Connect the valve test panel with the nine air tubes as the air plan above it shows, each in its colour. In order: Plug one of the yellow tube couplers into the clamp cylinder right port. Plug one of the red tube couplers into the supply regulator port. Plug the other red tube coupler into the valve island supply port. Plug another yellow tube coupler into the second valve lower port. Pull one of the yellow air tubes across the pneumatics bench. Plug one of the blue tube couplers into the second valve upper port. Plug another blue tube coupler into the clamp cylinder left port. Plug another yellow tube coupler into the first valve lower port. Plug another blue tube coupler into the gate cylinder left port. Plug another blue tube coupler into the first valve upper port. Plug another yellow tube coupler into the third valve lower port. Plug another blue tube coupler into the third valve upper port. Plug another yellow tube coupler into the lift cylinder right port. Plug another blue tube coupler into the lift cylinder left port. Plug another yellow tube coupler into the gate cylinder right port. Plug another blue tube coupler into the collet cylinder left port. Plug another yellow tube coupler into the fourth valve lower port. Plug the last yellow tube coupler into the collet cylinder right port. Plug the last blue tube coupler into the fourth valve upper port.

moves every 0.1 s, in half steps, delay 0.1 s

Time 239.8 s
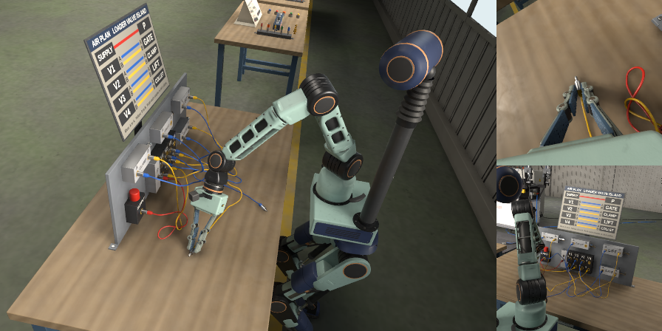C536 R484735456478586455409499542013e562613493

hold
hold
R499470502502504501500
R500434504502508501500
R512406520500518500500e569458523
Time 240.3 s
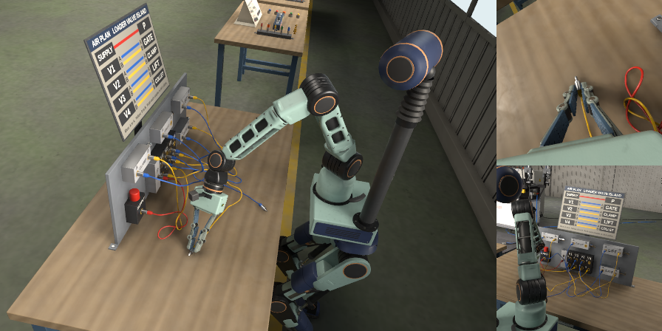C536 R483733456478587455410499543012e564612494

R520398538500528500500e586452539
R530398559501534498500e594450562
R537406574501534498500e594456582
R541414585501536498500
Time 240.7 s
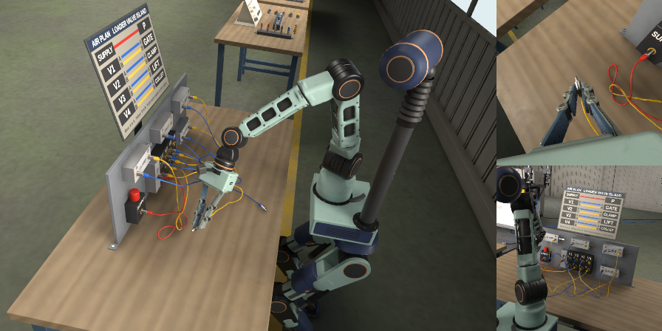C536 R487711464469587461419498559012e581602503

R541418592501536498500
R538424599501536498500
R530432605502536496500
R523438610502536496500
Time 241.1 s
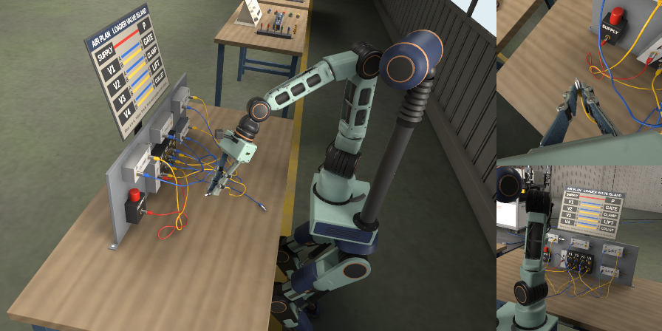C536 R496693483460586469438499578012e601597530

R519442617503538499500
R513450620503538499500
R507456624503538499500
R494462622501536498500
